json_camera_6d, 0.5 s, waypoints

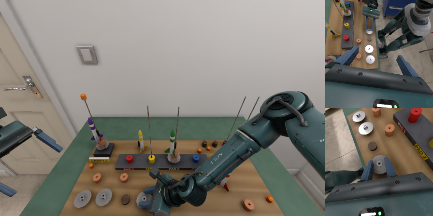R -63 322 469, -68 48 55, 25 -55 80, 31. L -324 153 338, 69 68 25, -26 55 -80, 110. Base. Head 0 35. Camera 577, 0 -82 -57
{"right": {"position": [-0.063, 0.322, 0.469], "rotation": [-0.686, -0.682, -0.253, 0.253, -0.549, 0.796], "gripper": 0.031}, "left": {"position": [-0.324, 0.153, 0.338], "rotation": [0.682, -0.482, -0.550, -0.255, 0.548, -0.796], "gripper": 0.110}, "base": [0.000, 0.000, 0.000], "head": [-0.008, 0.611]}

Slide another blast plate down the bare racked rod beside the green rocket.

{"right": {"position": [-0.066, 0.325, 0.472], "rotation": [-0.686, -0.681, -0.257, 0.252, -0.554, 0.794], "gripper": 0.000}, "left": {"position": [-0.324, 0.153, 0.338], "rotation": [0.682, -0.482, -0.550, -0.255, 0.548, -0.796], "gripper": 0.110}, "base": [0.000, 0.000, 0.000], "head": [-0.009, 0.611]}
